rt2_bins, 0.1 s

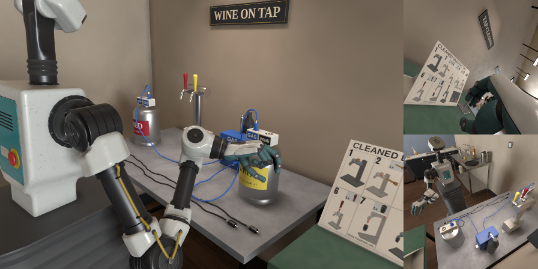R 382 -449 1008, 24 -61 -75, 49 -59 64, 30, tips 15 24 124, 23 69 125, 7 69 126, -10 40 66, -21 39 60. Base. Camera -306 -753 1363, 75 59 -32, 62 -79 1

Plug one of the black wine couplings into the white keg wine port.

0 136 133 112 135 137 143 174 128 128 128 128 128 128 128 128 128 128 128 128 128 128 128 128 128 128
